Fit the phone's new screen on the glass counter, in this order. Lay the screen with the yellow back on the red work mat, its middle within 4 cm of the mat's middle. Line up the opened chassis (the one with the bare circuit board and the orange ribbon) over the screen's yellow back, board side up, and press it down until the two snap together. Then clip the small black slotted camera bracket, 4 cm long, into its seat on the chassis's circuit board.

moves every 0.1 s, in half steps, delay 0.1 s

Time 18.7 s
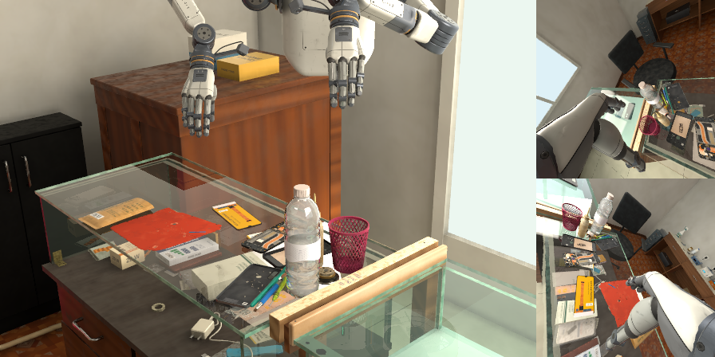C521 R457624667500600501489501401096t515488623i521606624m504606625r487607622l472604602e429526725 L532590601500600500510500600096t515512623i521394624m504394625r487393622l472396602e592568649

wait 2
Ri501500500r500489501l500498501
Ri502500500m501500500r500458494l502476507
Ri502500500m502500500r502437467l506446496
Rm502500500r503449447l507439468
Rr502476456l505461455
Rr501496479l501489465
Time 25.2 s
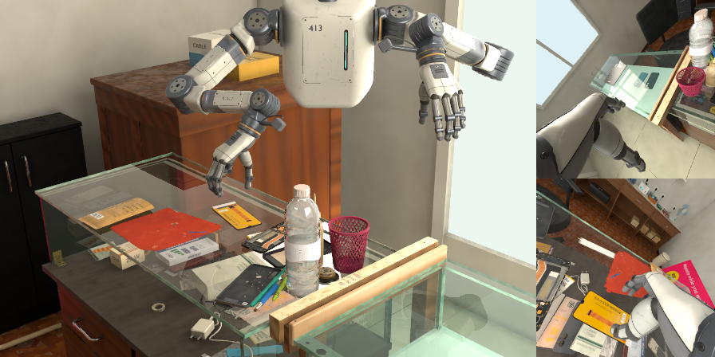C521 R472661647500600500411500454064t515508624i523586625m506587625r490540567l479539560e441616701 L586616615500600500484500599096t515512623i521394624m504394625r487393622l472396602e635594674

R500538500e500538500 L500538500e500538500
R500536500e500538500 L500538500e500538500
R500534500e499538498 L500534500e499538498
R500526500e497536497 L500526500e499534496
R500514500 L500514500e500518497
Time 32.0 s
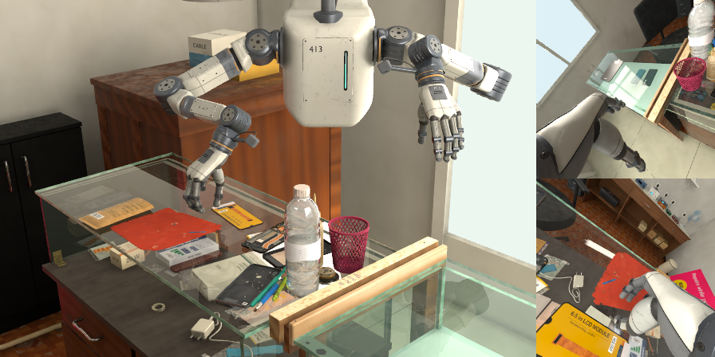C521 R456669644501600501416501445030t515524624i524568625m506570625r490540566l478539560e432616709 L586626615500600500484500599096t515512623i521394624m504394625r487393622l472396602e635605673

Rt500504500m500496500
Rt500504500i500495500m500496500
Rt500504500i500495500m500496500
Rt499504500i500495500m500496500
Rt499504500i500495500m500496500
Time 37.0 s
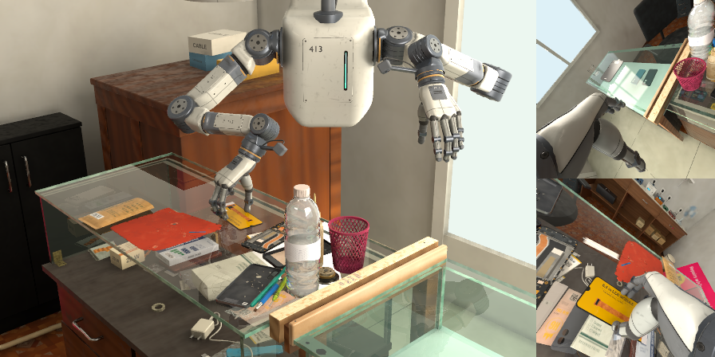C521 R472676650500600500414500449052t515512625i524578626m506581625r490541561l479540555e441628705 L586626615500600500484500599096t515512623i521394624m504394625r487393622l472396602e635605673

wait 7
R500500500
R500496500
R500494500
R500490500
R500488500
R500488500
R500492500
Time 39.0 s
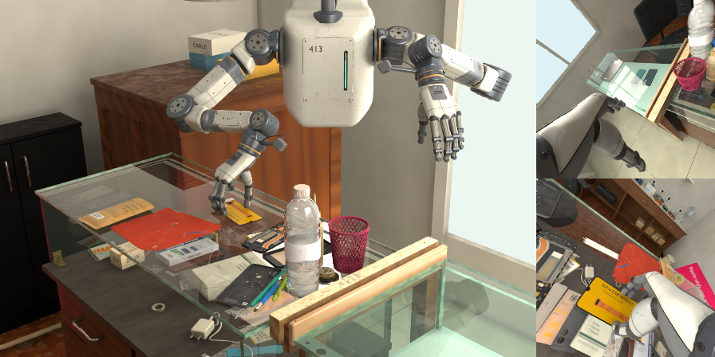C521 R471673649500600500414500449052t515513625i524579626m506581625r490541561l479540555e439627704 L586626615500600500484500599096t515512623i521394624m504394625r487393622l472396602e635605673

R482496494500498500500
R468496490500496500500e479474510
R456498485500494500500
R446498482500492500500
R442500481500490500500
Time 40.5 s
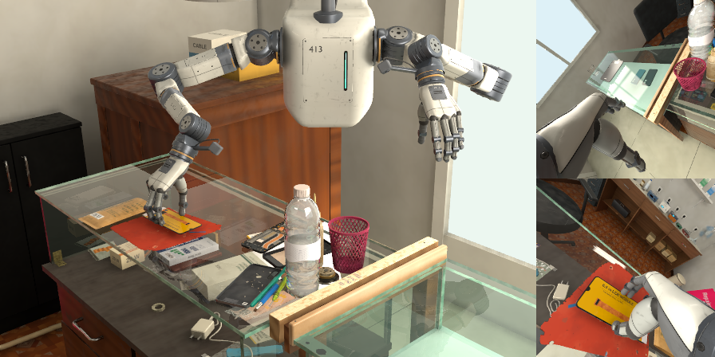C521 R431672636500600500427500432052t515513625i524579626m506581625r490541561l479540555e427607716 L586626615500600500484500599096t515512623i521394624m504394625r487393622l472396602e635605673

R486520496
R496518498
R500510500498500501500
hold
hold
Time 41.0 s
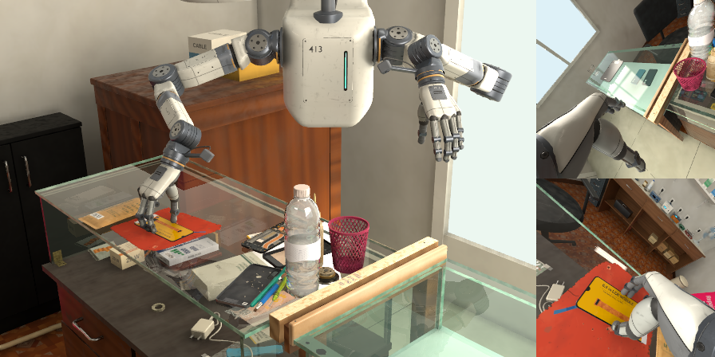C521 R428675635500600500428500431052t515513625i524579626m506581625r490541561l479540555e428609716 L586626615500600500484500599096t515512623i521394624m504394625r487393622l472396602e635605673

R500500500
R500498500t501502500i500500499m500499500r500500501
R500496500t500499500i500503500m500502500r500499503l500499502
R500494500t500497500i500505500m500503500r500499505l500499504
R500490500t500496500i500505500
R502486499500498500500
R513474497500490500500
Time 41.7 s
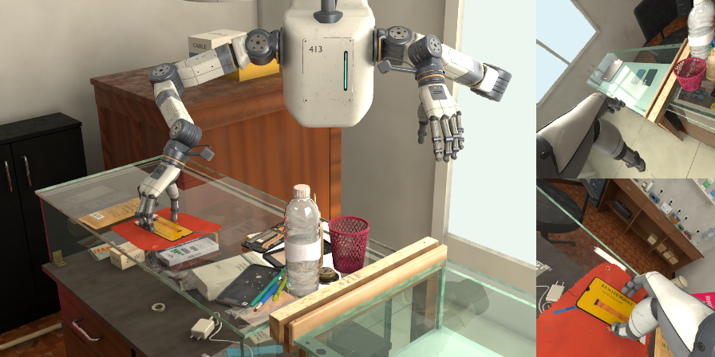C521 R428674635500600500428499431059t515510625i524584625m506584625r490540565l478539559e427608716 L586626615500600500484500599096t515512623i521394624m504394625r487393622l472396602e635605673

R528466492500480500500
R552476485500464500500
R579492479500446500500
R590500477500438500500
R592498475497438500500e506508479
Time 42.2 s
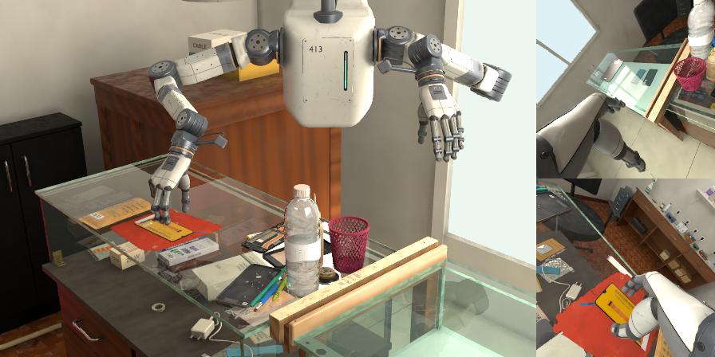C521 R442669631500600500455500411060t515509625i524584625m506584625r490540566l478539559e427607715 L586626615500600500484500599096t515512623i521394624m504394625r487393622l472396602e635605673

R590498474497438500500
R590498474500436500500
R590498477500438500500
R589498475497438500500
R589498475498436501500
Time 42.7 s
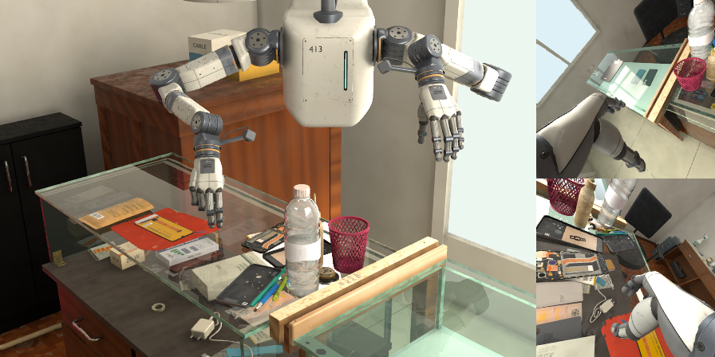C521 R467668624500600499512499401060t515509625i524584625m506584625r490540566l478539559e431612706 L586626615500600500484500599096t515512623i521394624m504394625r487393622l472396602e635605673

R589498475498436501500
R590498477500438500500
R584498476499440498500
R570498481497450500500
R551500486497464500500
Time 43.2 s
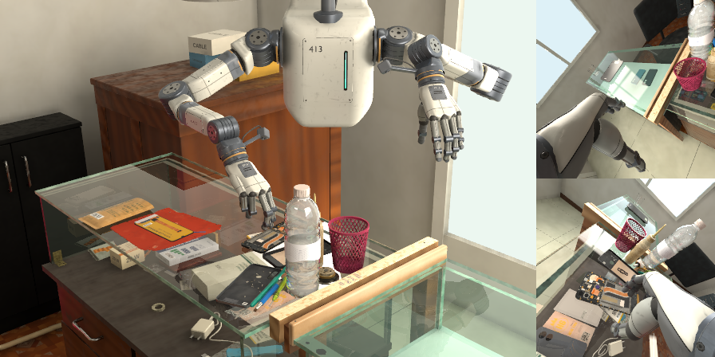C521 R491668617502600499565498424060t515509625i524584625m506584625r490540566l478539559e440617691 L586626615500600500484500599096t515512623i521394624m504394625r487393622l472396602e635605673

R529500494500480500500
hold
hold
hold
hold
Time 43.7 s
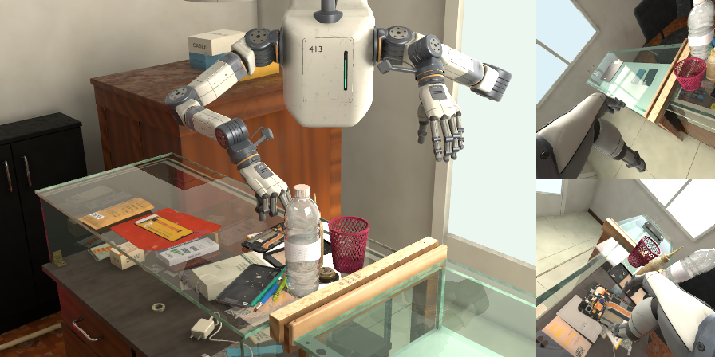C521 R496668616502600499574498433060t515509625i524584625m506584625r490540566l478539559e442617688 L586626615500600500484500599096t515512623i521394624m504394625r487393622l472396602e635605673

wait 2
R499516498
R499530498498502501500
R500530500
R499520498
R499514498
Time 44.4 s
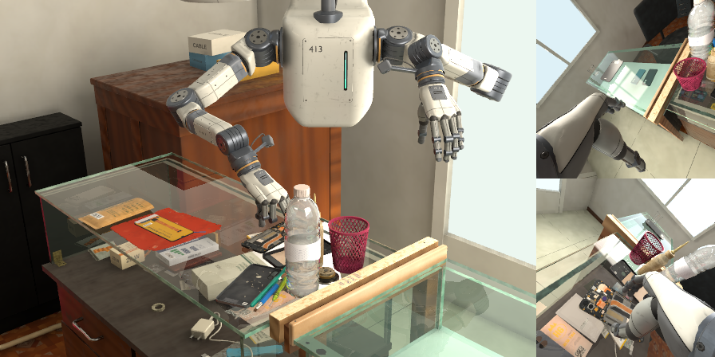C521 R496673616501600498573498432060t515509625i524584625m506584625r490540566l478539559e443620689 L586626615500600500484500599096t515512623i521394624m504394625r487393622l472396602e635605673

R500512500
R501508502
hold
hold
hold
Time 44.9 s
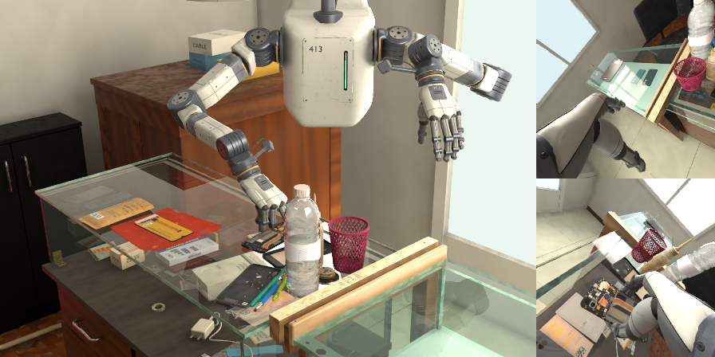C521 R496675616501600498573498432061t515509625i524584625m506584625r490540566l478539559e443620689 L586626615500600500484500599096t515512623i521394624m504394625r487393622l472396602e635605673

R500502500
R500504500
Rt501501500
hold
hold
R500504500m500501500
R500506500
Rt500501499
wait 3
R500504500t500502500i500495500m500495500
R500502500t500502501
Ri500495500
Ri500495500m500495500
Rt500501500i500495500m500500501
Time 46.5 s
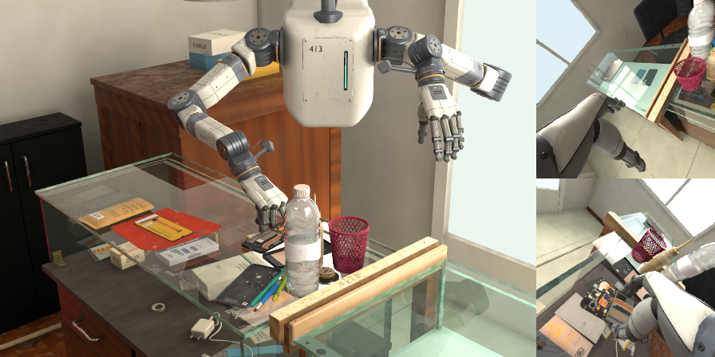C521 R496675616501600498573497432058t515508624i524579625m506582625r490540566l478539559e443620689 L586626615500600500484500599096t515512623i521394624m504394625r487393622l472396602e635605673

Ri500499500
Rt501506500i500499500m500498499
Rt501509500i499497500m500497499r500501498l501500498
Rr500500497
Rt500509500m500496500l501500497
Ri500495499m500495499r500500497
Rt501510499r500500497l500500498
Rt501509500m500494499l501500498
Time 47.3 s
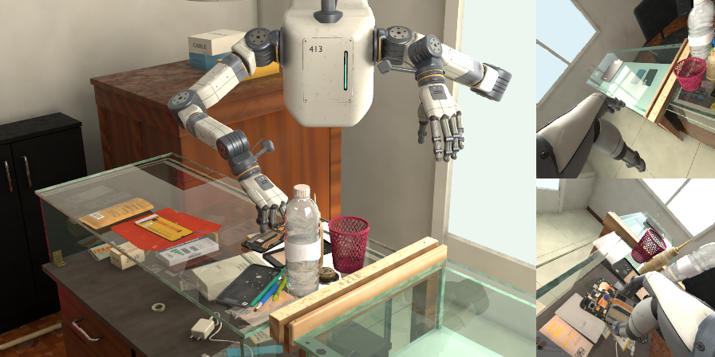C521 R496675616501600498573498432052t514513624i524578625m506581625r490540562l479539556e443620689 L586626615500600500484500599096t515512623i521394624m504394625r487393622l472396602e635605673

Rt501508499i500495500m500495499r500500497l501501498
hold
R498502501r500501497l500500498
R498496501
R498492501r500501498l500501498
R500486500
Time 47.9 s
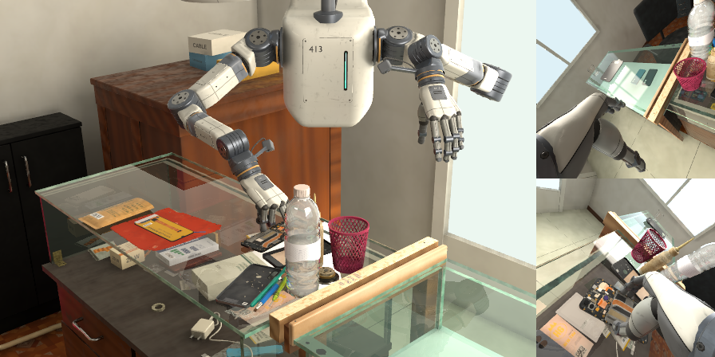C521 R496674616501600498573498432052t515513624i524578626m507581625r490541558l479540552e443620689 L586626615500600500484500599096t515512623i521394624m504394625r487393622l472396602e635605673

R500476500
R496470501500502500500r500501499l500501499
R478474505500514500500
R458482509499528498500
R442492515500538497500r499501499
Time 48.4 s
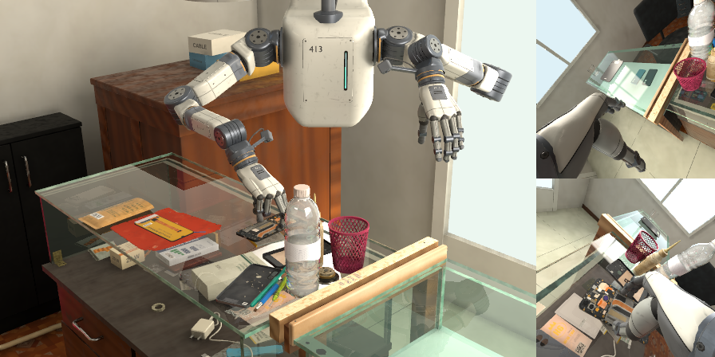C521 R491668617501600497566497425052t515513624i524578626m507581625r490542556l478542551e439617692 L586626615500600500484500599096t515512623i521394624m504394625r487393622l472396602e635605673

R430500517502544499500e466478544
R426500518500548500500
R425500519500550500500
R426500518502550499500
R426500518502548499500
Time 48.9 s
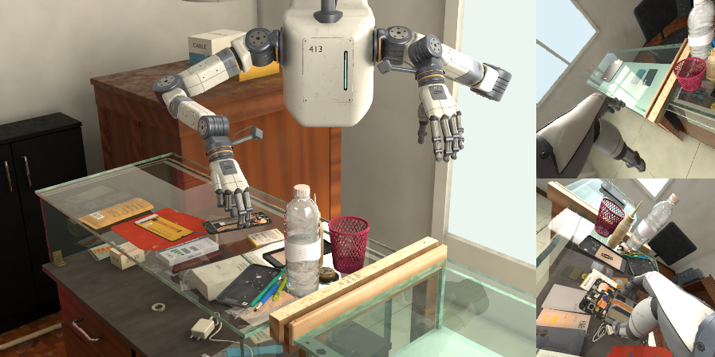C521 R471668622501600497526497403052t515513624i524578626m507581625r490543556l478542551e431612705 L586626615500600500484500599096t515512623i521394624m504394625r487393622l472396602e635605673

R425500519500548500500
R426500520500550500500
R426500518500550500500
R426500518502548499500
R426502518502548499500
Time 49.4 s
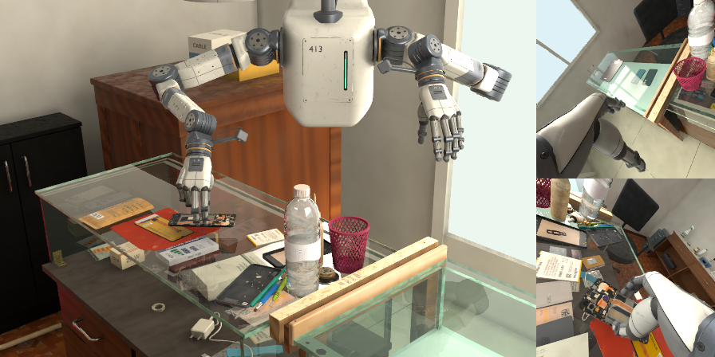C521 R451668627500600497480497402052t515513624i524578626m507581625r490543556l478542551e427607713 L586626615500600500484500599096t515512623i521394624m504394625r487393622l472396602e635605673

R425502519500550500500
R426500518500550500500
R426500518500548500500
R430502517500546500500
R438506516502542499500
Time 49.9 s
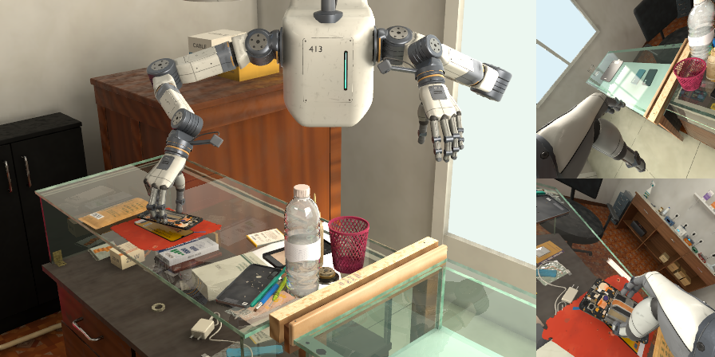C521 R430668632499600497438497421052t515513624i524578626m507581625r490543556l478542551e426605717 L586626615500600500484500599096t515512623i521394624m504394625r487393622l472396602e635605673

R459516511503528500500
R480524507501514502500
R491518502
hold
hold
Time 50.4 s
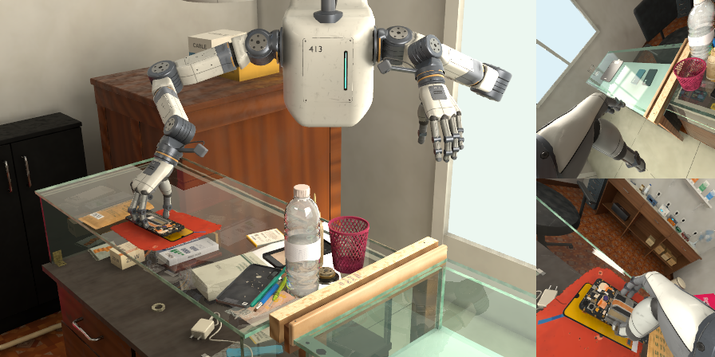C521 R424672634498600498428498431052t515513624i524578626m507581625r490543556l478542551e427606716 L586626615500600500484500599096t515512623i521394624m504394625r487393622l472396602e635605673

R503500500
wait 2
R500500500
hold
R502500499
R508502501
R517504501
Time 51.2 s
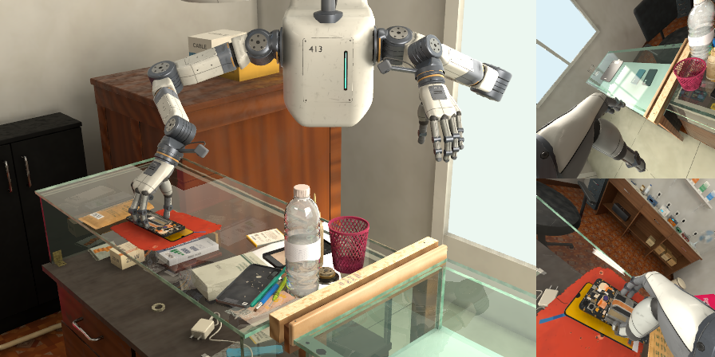C521 R425672633498600498428497430052t515513624i524578626m507581625r490543556l478542551e427607716 L586626615500600500484500599096t515512623i521394624m504394625r487393622l472396602e635605673

R521506500499502498500
R520506499
R513506500
R506506500
hold
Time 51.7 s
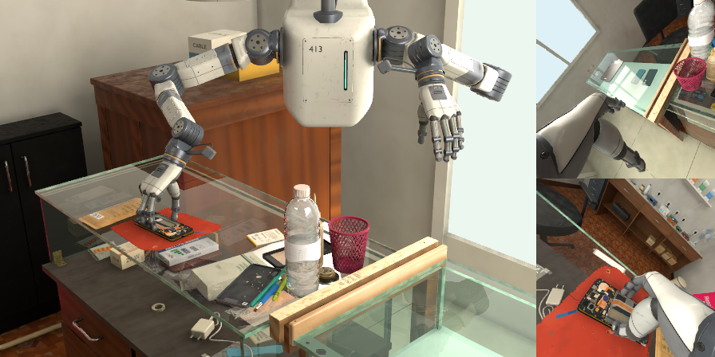C521 R429674634499600498428497431052t515513624i524578626m507581625r490543556l478542551e428609715 L586626615500600500484500599096t515512623i521394624m504394625r487393622l472396602e635605673

R501500502
R498500501
hold
hold
R499500498
R500500497
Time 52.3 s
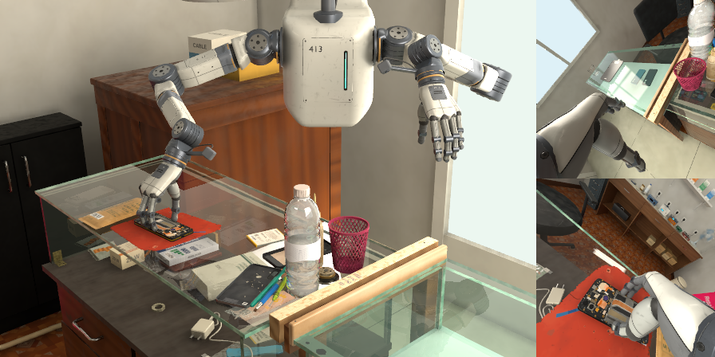C521 R429674634499600498428498431052t515513624i524578626m507581625r490543556l478542551e428608715 L586626615500600500484500599096t515512623i521394624m504394625r487393622l472396602e635605673

R503502497
R503502500
R500500503
hold
R498500501
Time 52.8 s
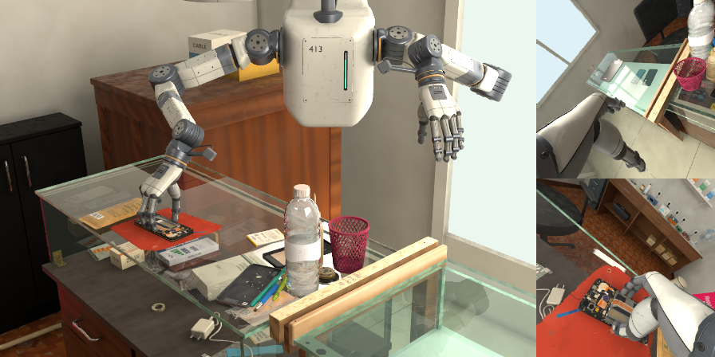C521 R429674634499600498428498431052t514513624i524578626m507581625r490543556l478542551e428609715 L586626615500600500484500599096t515512623i521394624m504394625r487393622l472396602e635605673

R499502498
hold
hold
R500504500
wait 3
R501508502
R503512503
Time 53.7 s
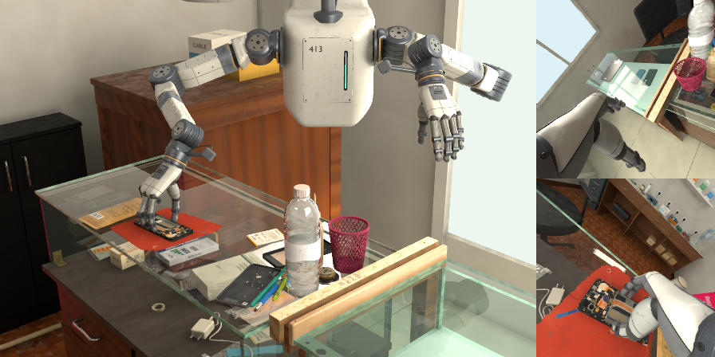C521 R429674633499600498428498431052t514512624i524577626m507580625r490543556l478542551e428609715 L586626615500600500484500599096t515512623i521394624m504394625r487393622l472396602e635605673

R502516506
R502520506e500500497
R502524506
R504528507
R504530507
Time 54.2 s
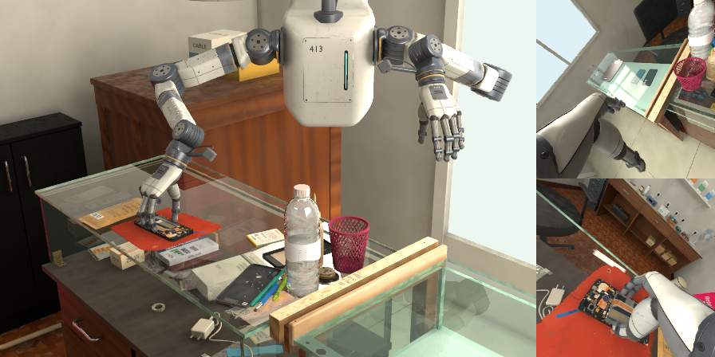C521 R429675633498600496428496431052t514512624i524577625m507580625r490543556l478542551e428608715 L586626616500600500484500599096t515512623i521394624m504394625r487393622l472396602e635605674

R505534509504500499500
hold
R505536509
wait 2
R504526507
R502518506
R500508503
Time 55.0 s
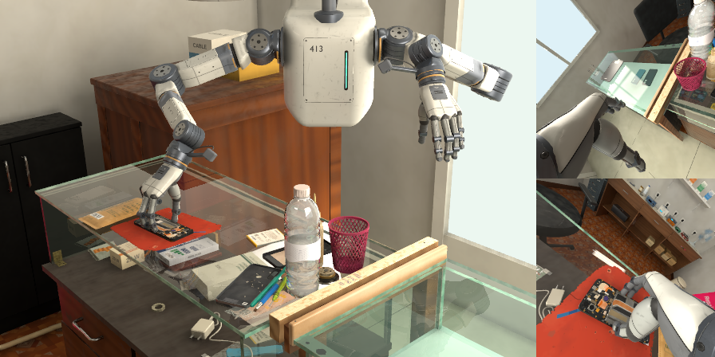C521 R429675634498600497427497431052t514513624i524578625m507581625r490543556l478542551e428608715 L586626616500600500484500599096t515512623i521394624m504394625r487393622l472396602e635605673

R498502501
R498498501
R500496500
R500492500
R502490499
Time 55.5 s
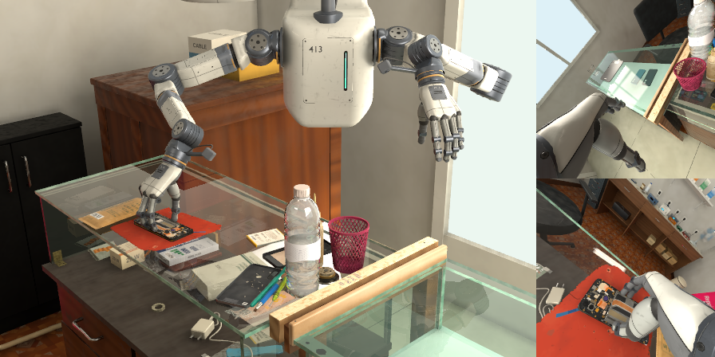C521 R429674634499600498427498431052t514512624i524578625m507580625r490543556l478542551e427608715 L586626615500600500484500599096t515512623i521394624m504394625r487393622l472396602e635605673

R497492497
R493494495
R495496497
hold
hold
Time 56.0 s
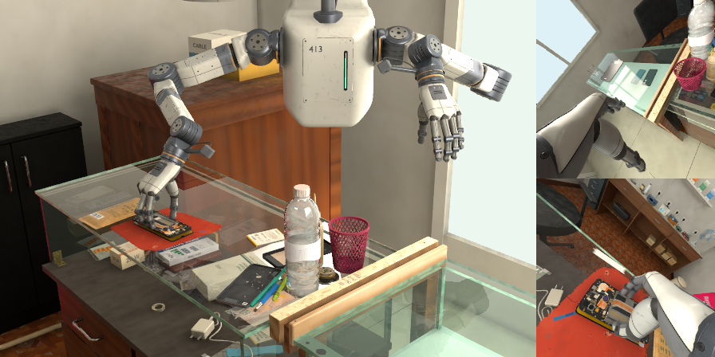C521 R428672633499600498428498431052t514512624i524577625m507580625r490543556l478542551e427607715 L586626615500600500484500599096t515512623i521394624m504394625r487393622l472396602e635605673

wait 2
R490498501
R481496503
R478496502
R481496503
R488498502
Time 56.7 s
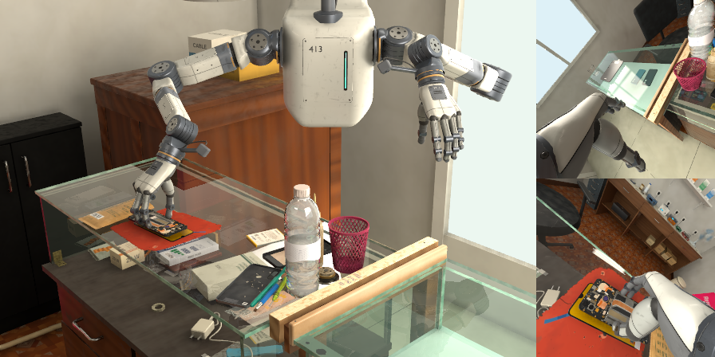C521 R425671633499600498427498431052t514512624i524577625m507580625r490543556l478542551e427606716 L586626615500600500484500599096t515512623i521394624m504394625r487393622l472396602e635605673

R496500501
hold
hold
hold
R508502501
R514504501
